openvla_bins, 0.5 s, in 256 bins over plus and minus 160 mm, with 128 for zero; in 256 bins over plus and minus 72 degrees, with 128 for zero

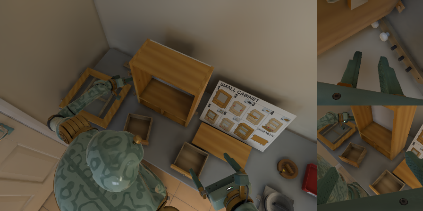R 161 187 606, -29 -45 85, 92 -38 11, 110. L -174 -164 1209, 71 -32 62, -65 3 76, 28. Base. Camera 1181, -1 -42 -91

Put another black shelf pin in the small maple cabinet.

128 128 128 128 128 128 255 118 59 209 126 79 154 66 128 128 128
